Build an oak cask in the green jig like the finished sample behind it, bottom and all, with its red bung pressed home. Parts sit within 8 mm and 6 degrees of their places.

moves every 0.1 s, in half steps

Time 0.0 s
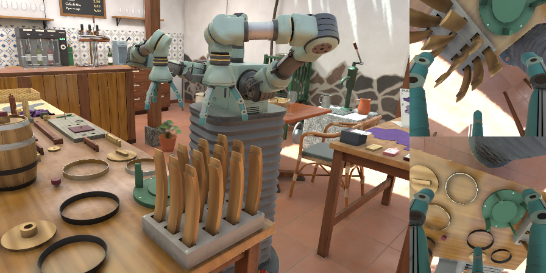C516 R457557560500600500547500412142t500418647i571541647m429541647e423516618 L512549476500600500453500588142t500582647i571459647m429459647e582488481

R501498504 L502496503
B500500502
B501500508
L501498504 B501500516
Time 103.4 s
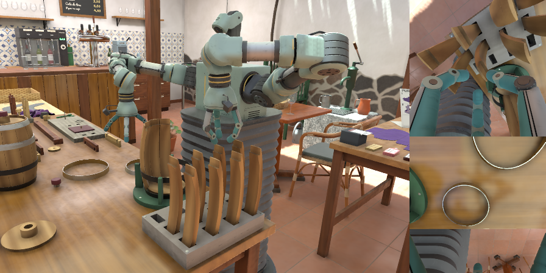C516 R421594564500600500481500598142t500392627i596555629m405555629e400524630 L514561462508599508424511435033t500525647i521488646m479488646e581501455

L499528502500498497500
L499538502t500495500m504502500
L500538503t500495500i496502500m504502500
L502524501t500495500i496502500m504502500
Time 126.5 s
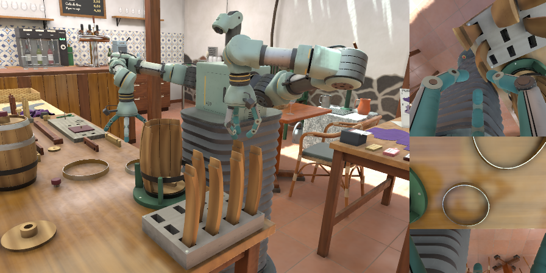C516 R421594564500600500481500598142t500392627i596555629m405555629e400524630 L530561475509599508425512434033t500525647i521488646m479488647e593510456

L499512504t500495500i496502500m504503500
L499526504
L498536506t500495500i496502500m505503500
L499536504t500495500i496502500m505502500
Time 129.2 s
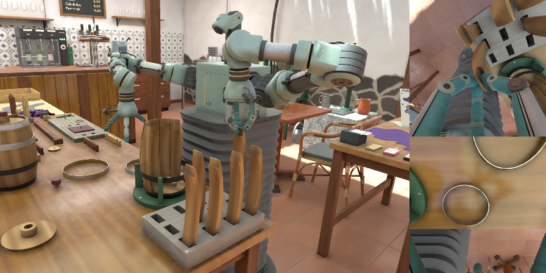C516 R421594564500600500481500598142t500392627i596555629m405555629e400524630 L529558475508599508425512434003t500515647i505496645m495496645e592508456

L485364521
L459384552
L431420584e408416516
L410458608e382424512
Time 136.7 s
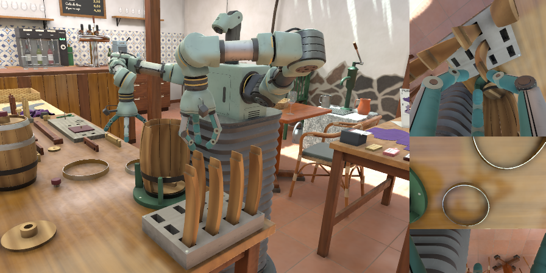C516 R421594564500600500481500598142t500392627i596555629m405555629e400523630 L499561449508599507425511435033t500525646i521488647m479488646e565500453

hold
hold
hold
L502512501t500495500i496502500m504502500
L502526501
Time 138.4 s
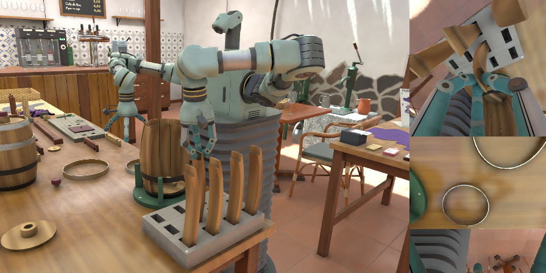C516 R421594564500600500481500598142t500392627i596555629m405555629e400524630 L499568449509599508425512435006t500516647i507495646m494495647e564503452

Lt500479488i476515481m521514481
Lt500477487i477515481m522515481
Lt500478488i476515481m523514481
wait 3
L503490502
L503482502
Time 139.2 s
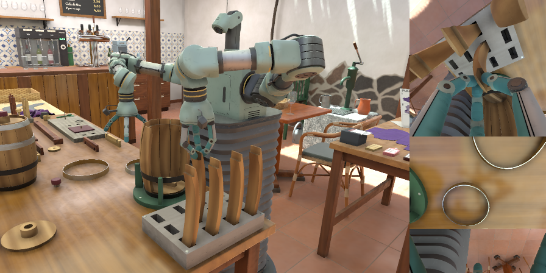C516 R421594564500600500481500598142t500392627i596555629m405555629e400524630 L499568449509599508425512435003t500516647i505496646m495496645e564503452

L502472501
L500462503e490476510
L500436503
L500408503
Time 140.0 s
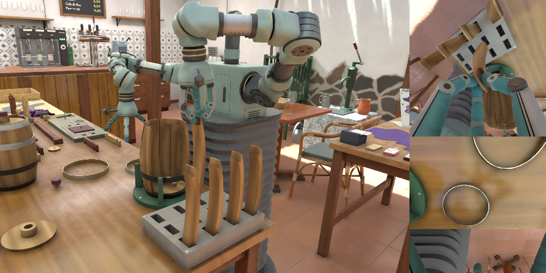C516 R421594564500600500481500598142t500392627i596555629m405555629e400524630 L498542450509599507418512444003t500516647i505496645m495496645e562488460

L458458549498590499500
L456480552498596499500
L456492552500598500500
L459498552502598501500
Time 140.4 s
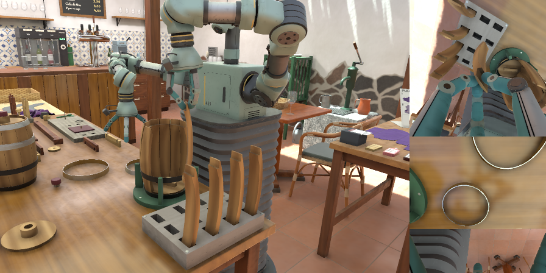C516 R421594564501600500481500598142t500392627i596555629m405555629e400524630 L490537458512599500401512494003t500516647i505496645m495496645e554482464

L459498552502598501500
L459498552502598501500
L459498552500598500500
L457498551500598500500
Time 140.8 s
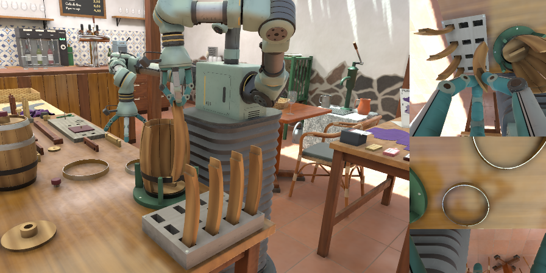C516 R421594564500600500481500598142t500392627i596555629m405555629e400524630 L483537467510599494414512550003t500516647i505496645m495496645e547480466

L457498551500596500500
L457498551502596501500
L459498552502598501500
L460498550502598501500
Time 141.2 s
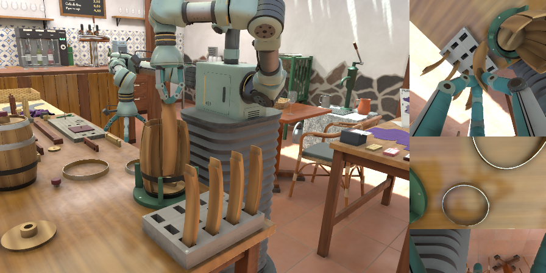C516 R421594564501600500481500598142t500392627i596555629m405555629e400524630 L475537475506599490455511589003t500516647i505496645m495496645e541479469

L460496550502598501500
L460496550502596501500
L462496547502590501500
L467498540499578502500e471498514
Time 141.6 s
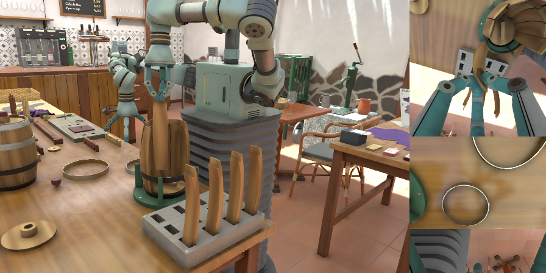C516 R421594564501600500481500598142t500392627i596555629m405555629e400524630 L467537484499599489510511599003t500516647i505496645m495496645e536479471

L480498525499550502500
L491498513499526502500
L500496503502508501500
hold
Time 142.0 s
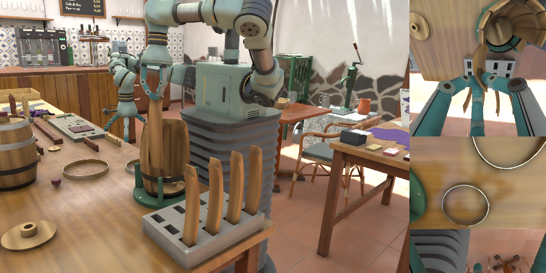C516 R421594564501600500481500598142t500392627i596555629m405555629e400524630 L464537487496599489533511594003t500516647i505496645m495496645e534479472

hold
L504498501
L501504506
L496514512497498500500
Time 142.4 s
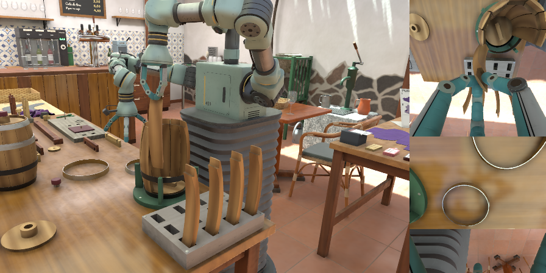C516 R421594564501600500481500598142t500392627i596555629m405555629e400524630 L464537487496599490532511594003t500516647i505496645m495496645e534479472

L494532515
L496552512
L501568508498500499500
L503578507
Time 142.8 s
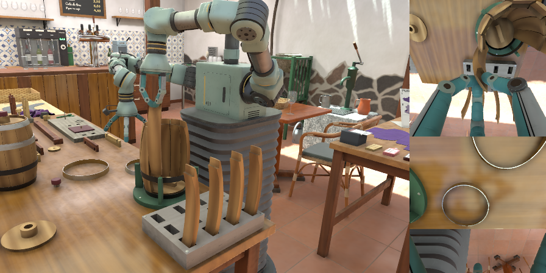C516 R421594564501600500481500598142t500392627i596555629m405555629e400524630 L463545489496599488532512594003t500516647i505496645m495496645e531482470

L504578508
L504574508499500502500
L504564508
L504552505
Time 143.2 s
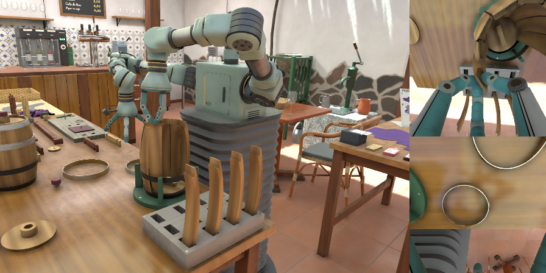C516 R421594564501600500481500598142t500392627i596555629m405555629e400524630 L463558490496599488532513594003t500516647i505496645m495496645e528488467

L504542505499500502500
L505536503
L505528503
L504516501
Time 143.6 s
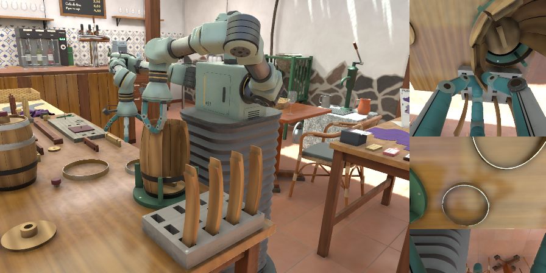C516 R421594564501600500481500598142t500392627i596555629m405555629e400524630 L463565491496599487532513594003t500516647i505496645m495496645e526492465

hold
hold
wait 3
L504498498
hold
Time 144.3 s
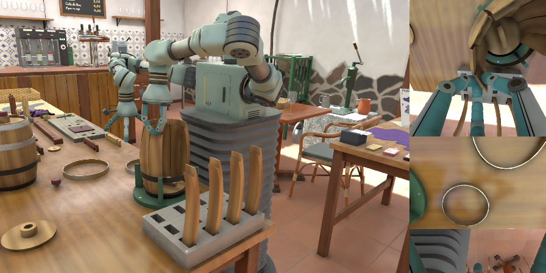C516 R421594564501600500481500598142t500392627i596555629m405555629e400524630 L463566491496599487532513594003t500516647i505496645m495496645e526492465

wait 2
Li478514482m522514482
Lt500485491i486509488m514509488
Lt500498497i502500497m498500497
Lt500508500i514493501m486493501
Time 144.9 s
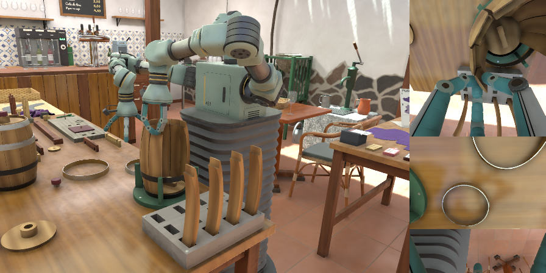C516 R421594564501600500481500598142t500392627i596555629m405555629e400524630 L463566490496599487532513594006t500516646i507495644m493495644e526493465

Lt500509500i515492502m485492502
Lt500509501i513493503m487493503
Lt500503500
hold
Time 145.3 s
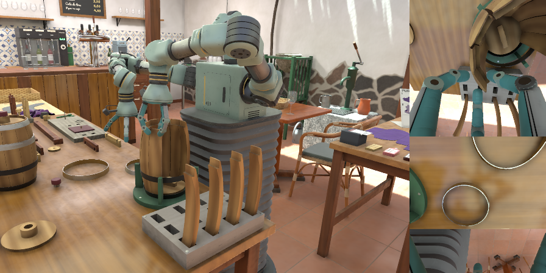C516 R421594564501600500481500598142t500392627i596555629m405555629e400524630 L463566490496599487532514594032t500525646i520488647m479488647e526493465

L504494501
L512470496500492500500
L526446491500478500500
L551448482500452500500
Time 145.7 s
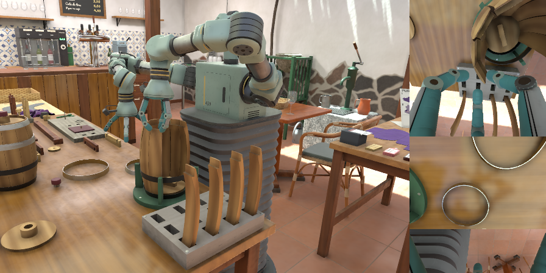C516 R421594564501600500481500598142t500392627i596555629m405555629e400524630 L465561489497599487525514596033t500525646i521488647m479488647e528490465

L580468473500426500500
L597488466500410500500
L604496460500402500500
L604500460501402498500
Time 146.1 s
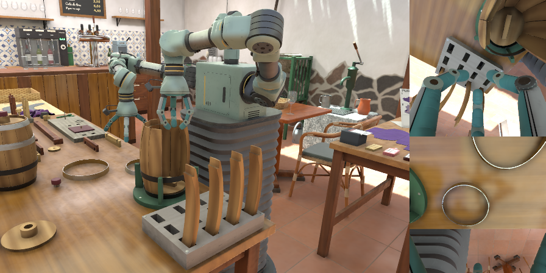C516 R421594564501600500481500598142t500392627i596555629m405555629e400524630 L479559485502599487481513597033t500525646i521488647m479488647e540489462

L602502462503400500500
L604502463500400500500e589516477
L604502463500400500500e597518480
L604502463500402500500
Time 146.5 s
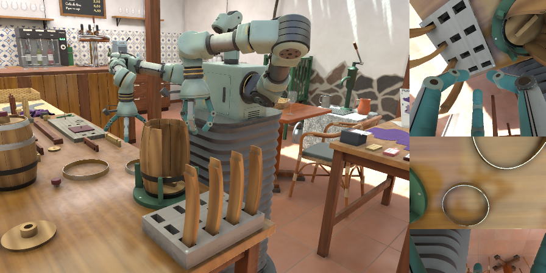C516 R421594564501600500481500598142t500392627i596555629m405555629e400524630 L497559478509599491430513570033t500525646i521488647m479488647e556491458

L604502463500402500500
L604502463500402500500
L604502463500400500500
L604502463500400500500
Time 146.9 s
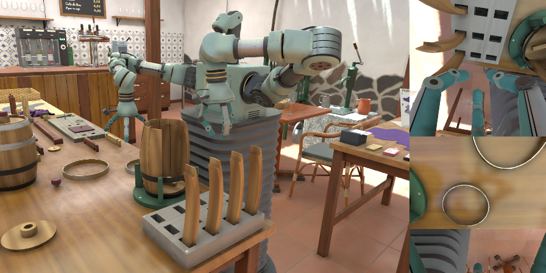C516 R421594564501600500481500598142t500392627i596555629m405555629e400524630 L516560471512599499401512512033t500525646i521488647m479488647e576498456

L604502463500402500500
L604502463500402500500
L600502465500404500500
L590502470498414499500e584576513
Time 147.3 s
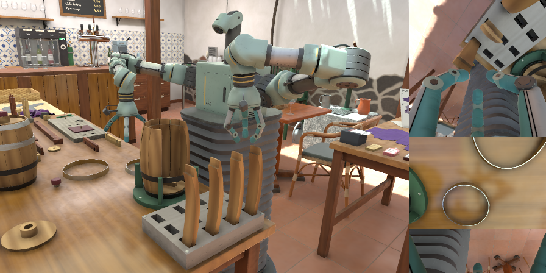C516 R421594564501600500481500598142t500392627i596555629m405555629e400524630 L532561465510599505408511462033t500525646i521488647m479488647e596509457

L573502476500430497500e562570509
L546500483500456497500
L522498493
L507496500498494499500
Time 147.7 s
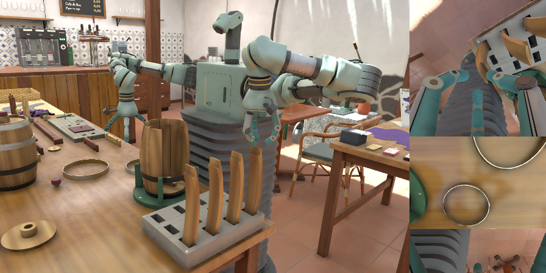C516 R422594564500600500481500598142t500392627i596555629m405555629e400524630 L542562461508599508425512435033t500525646i521488647m479488647e605519459

L500496503
hold
hold
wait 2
L499496504
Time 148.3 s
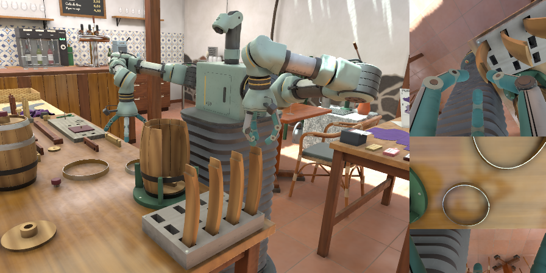C516 R421594564500600500481500598142t500392627i596555629m405555629e400524630 L542561461509599508425512435033t500525646i521488647m479488647e605519459

hold
hold
hold
hold
L500512503t500496501i495503500m504503500
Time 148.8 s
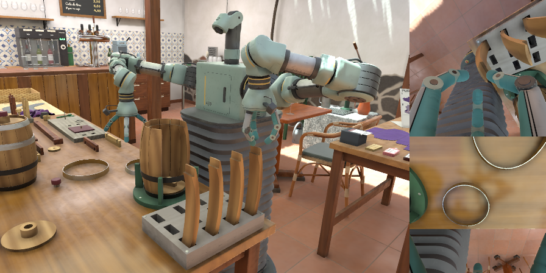C516 R421594564500600500481500598142t500392627i596555629m405555629e400524630 L541561462509599508425512435033t500524646i521488647m479488647e605519458

L499526504
L499536504500498500500t500495500i495503500m505503500
L499534504t500494500i495503500m505503500
L499524504t500494500i495503500m505502500
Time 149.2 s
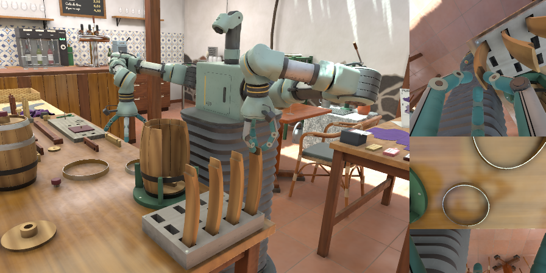C516 R421594564500600500481500598142t500392627i596555629m405555629e400524630 L541567462509599508426512434019t500518647i515491647m484491647e605521458

Lt500495500i495503500m505503500
Lt500494500i495503500m505503500
Lt500500499i495503500m505503500
Li495503499m505503499
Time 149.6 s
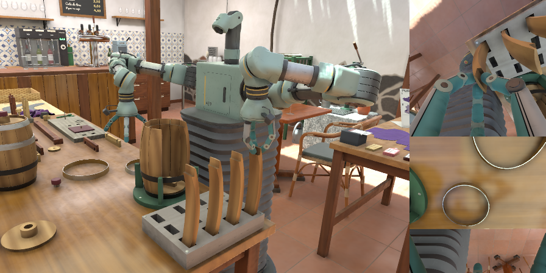C516 R421594564500600500481500598142t500392627i596555629m405555629e400524630 L541568462509599508426512434010t500515647i510494648m489494647e605522458

Lt500491496i490506494m510506494
Lt500481491i483511487m517510487
Lt500475486i479514482m521514482
Lt500476487i478514482m521514483
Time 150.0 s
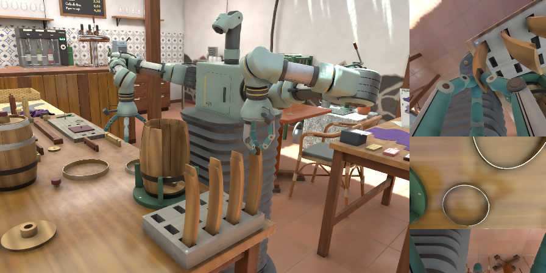C516 R421594564500600500481500598142t500392627i596555629m405555629e400524630 L541568462508599508426511434004t500515647i505495645m494495645e605522458

Li479514482
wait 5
L503496502
L503490502
L503482502
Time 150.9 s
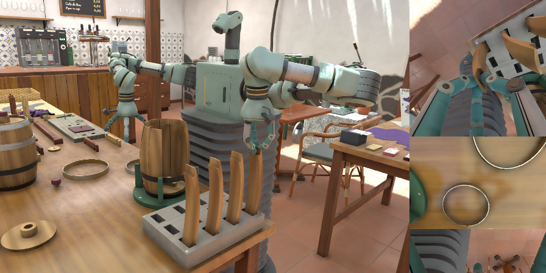C516 R421594564500600500481500598142t500392627i596555629m405555629e400524630 L541568462508599508426511434004t500514647i505495645m494495645e605522458

L500476503
L500468503
L500446503
L500418503
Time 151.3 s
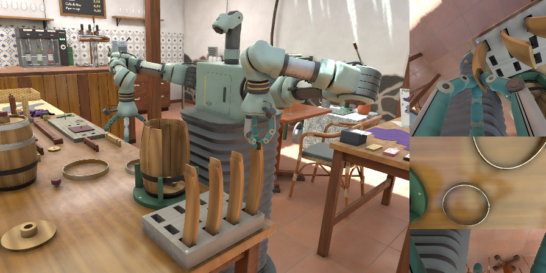C516 R421594564500600500481500598142t500392627i596555629m405555629e400524630 L541563462508599508426511434004t500514647i505495645m494495645e605520458

L497386505
L492368511500504500500t500477486
L467378536500510500500
L441406563501520498500
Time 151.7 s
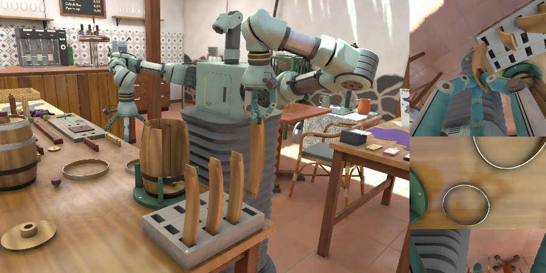C516 R422594564500600500481500598142t500392627i596555629m405555629e400524630 L540546463508599508425511435004t500514647i505495645m494495645e600509459

L415444589501526498500e404420494
L400474604500532500500e389432491
L394490609500532500500
L395498612502534501500
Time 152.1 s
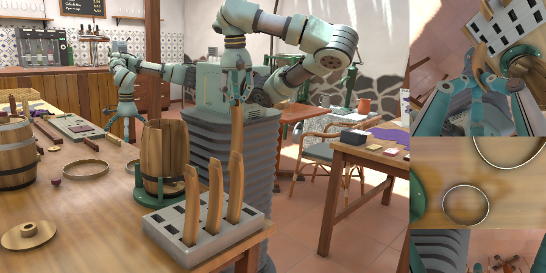C516 R421594564500600500481500598142t500392627i596555629m405555629e400524630 L526536477510599506416512447004t500514647i505495645m494495645e583496458

L395500612502532501500
L396500610502534501500
L396500610500532503500
L401498606500532503500e358466532
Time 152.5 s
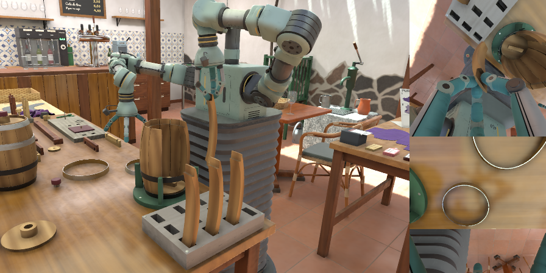C516 R421594564500600500481500598142t500392627i596555629m405555629e400524630 L505536497512599503406512467004t500514647i505495645m494495645e558488460

L414498591502526504500e380472535
L435498572502522501500
L462500544
L483500520502506501500
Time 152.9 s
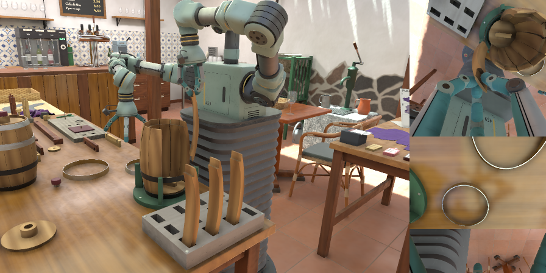C516 R421594564501600500481500598142t500392627i596555629m405555629e400523630 L492536511512599502403512480003t500514647i505495645m494495645e540483466

hold
hold
hold
hold
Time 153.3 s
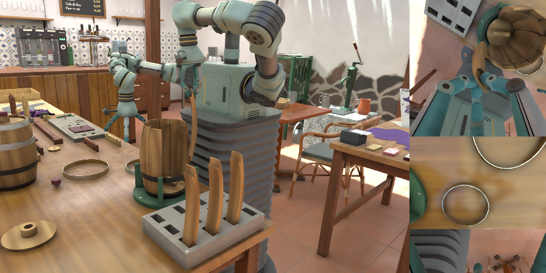C516 R421594564500600500481500598142t500392627i596555629m405555629e400524630 L492537511511599502403512481003t500514647i505495645m494495645e539484466

hold
L495508507
L490522510
L490544510
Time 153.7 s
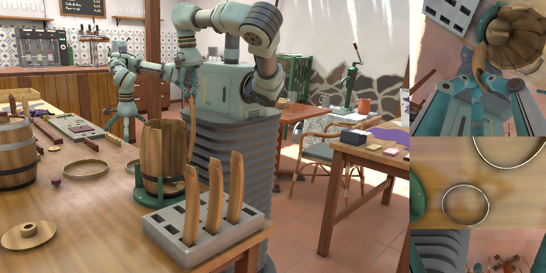C516 R421594564501600500481500598142t500392627i596555629m405555629e400524630 L490539512511599502402511481003t500514647i505495645m494495645e538484466

L493562507
L495574504
L496580502
L499578502
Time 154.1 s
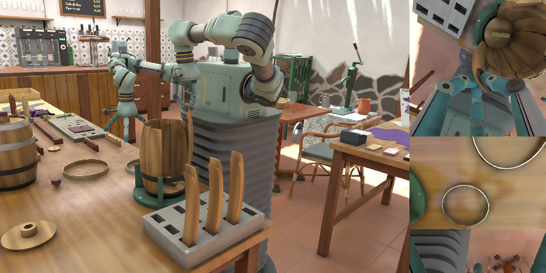C516 R421594564501600500481500598142t500392627i596555629m405555629e400524630 L489550513511599502403512481003t500514647i505495645m494495645e533491463

L499572502501500498500
L499560502
L497550500
L499540502
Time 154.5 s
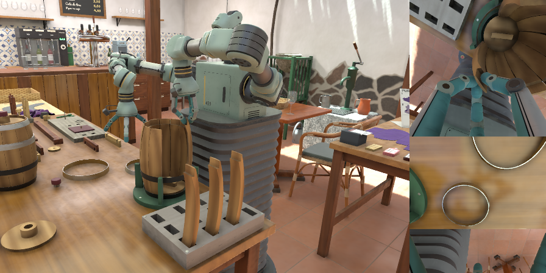C516 R421594564501600500481500598142t500392627i596555629m405555629e400524630 L488563513512599503403513481004t500514647i505495645m494495645e529498461

L502534501
L502522501
hold
hold
hold
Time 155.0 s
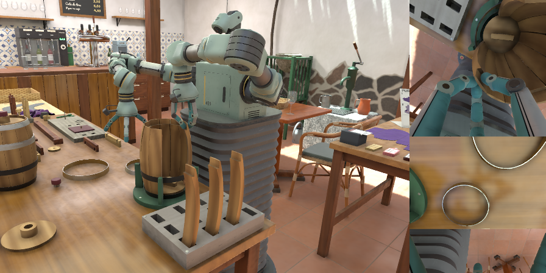C516 R421594564501600500481500598142t500392627i596555629m405555629e400523630 L488566513512599503403512481004t500514647i505495645m494495645e528500460

Lt500480488i483513485m518512486
Lt500491494i495505494m505505494
Lt500505498i511497500m490496500
Lt500510499i516493502m485493502
Lt500511500m486493503
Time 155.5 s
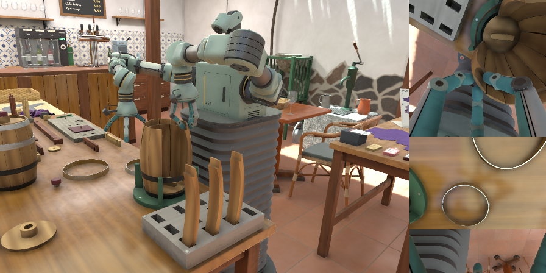C516 R421594564501600500481500598142t500392627i596555629m405555629e400524630 L488567513512599503403512481022t500521646i515491645m485491645e528501460

Lt500507501
Lt500502501i504498501m496498501
L503498500
L503482495
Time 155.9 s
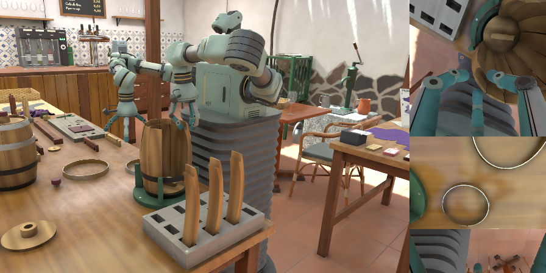C516 R421594564501600500481500598142t500392627i596555629m405555629e400524630 L488566513512599503403512481033t500525647i521488646m479487646e528501460

L505454486500498500500
L507442456500492500500
L510456412500484500500
L515478371500478500500
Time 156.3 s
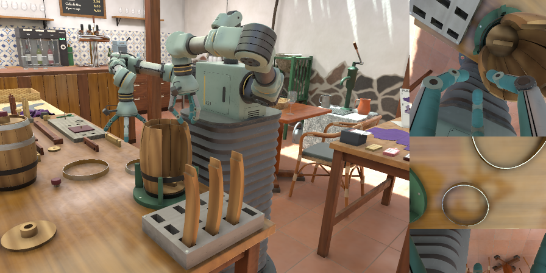C516 R421594564501600500481500598142t500392627i596555629m405555629e400523630 L489559504512599504404513475033t500525647i521488646m479487646e535497459

L518494349500476500500
L518500342499474502500
L518504342497474500500
L517504343497474500500
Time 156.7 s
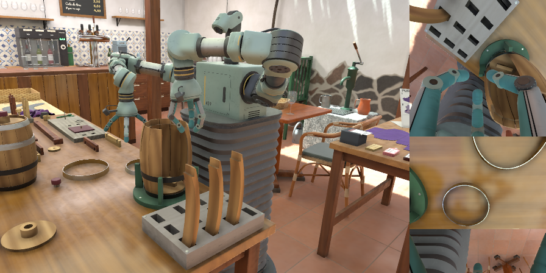C516 R421594564501600500481500598142t500392627i596555629m405555629e400524630 L491559480511599506408512463033t500525647i521488646m479487646e551500454

L517504343497474500500
L517504343497474500500
L516504342497474500500
L516504342497474500500
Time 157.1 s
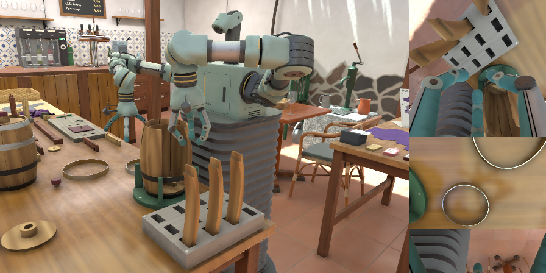C516 R421594564500600500481500598142t500392627i596555629m405555629e400524630 L494560450510599507416512447033t500525647i521488646m479487646e558503452

L514504344497474500500
L514502358497476500500
L513502384497480500500
L509500421496488499500
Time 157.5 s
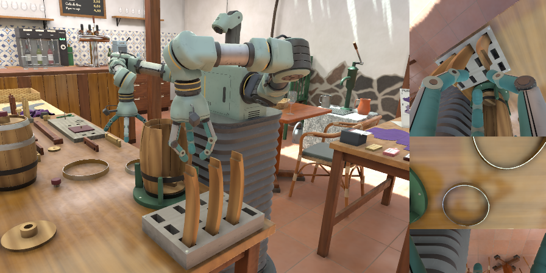C516 R421594564500600500481500598142t500392627i596555629m405555629e400524630 L496561428509599508423512437033t500525647i521488646m479487646e556505451

L504498459
L502498487497498500500
L500498500
hold
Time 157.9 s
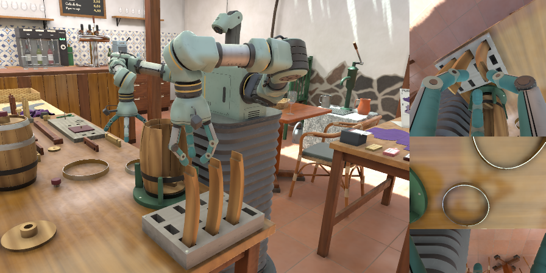C516 R421594564500600500481500598142t500392627i596555629m405555629e400523630 L496561423508599507425511435033t500525647i521488646m479487646e554505451

hold
hold
L499510502t500496500i497502500m503502500
L498524503t500495500i496502500
L498536503501500498500t500495500i496502500m504503500
